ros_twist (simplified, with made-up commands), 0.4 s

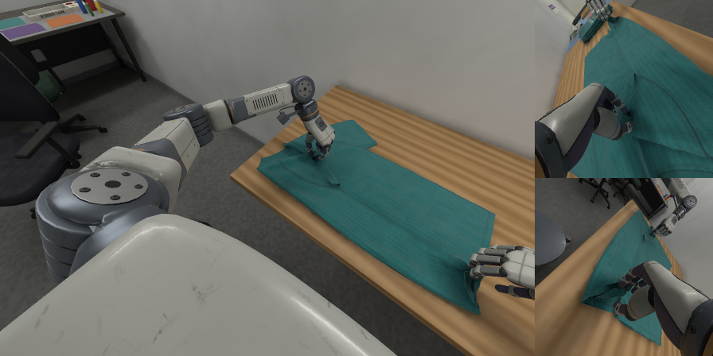R 465 -282 79, 14 0 -99, 2 100 0, 30, tips 15 24 124, 21 69 125, 4 70 125, -13 70 122, -28 72 109. L 578 212 42, 3 0 -100, 1 100 0, 8, tips 15 -30 124, 15 -63 125, 6 -44 74, -10 -40 66, -21 -39 60. Base. Head 39 54. Camera 107 46 560, 46 37 -81, 63 -78 0

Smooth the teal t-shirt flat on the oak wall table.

right_twist: {linear: {x: 0.000, y: 0.000, z: 0.000}, angular: {x: 0.00, y: 0.00, z: 0.00}}
right_gripper: {position: 0.030}
right_thumb: {thumb_x: 0.000, thumb_y: 0.000, thumb_z: 0.000}
right_index: {index_x: 0.000, index_y: 0.000, index_z: 0.000}
right_middle: {middle_x: 0.000, middle_y: 0.000, middle_z: 0.000}
right_ring: {ring_x: 0.000, ring_y: 0.000, ring_z: 0.000}
right_little: {little_x: 0.000, little_y: 0.000, little_z: 0.000}
left_twist: {linear: {x: -0.004, y: 0.001, z: -0.033}, angular: {x: 0.00, y: -0.04, z: 0.00}}
left_gripper: {position: 0.008}
left_thumb: {thumb_x: 0.000, thumb_y: 0.000, thumb_z: 0.000}
left_index: {index_x: 0.000, index_y: 0.000, index_z: 0.000}
left_middle: {middle_x: 0.000, middle_y: 0.000, middle_z: 0.000}
left_ring: {ring_x: 0.000, ring_y: 0.000, ring_z: 0.000}
left_little: {little_x: 0.000, little_y: 0.000, little_z: 0.000}
cmd_vel: {linear: {x: 0.000, y: 0.000}, angular: {z: 0.000}}
head: {pan: 0.00, tilt: 0.00}
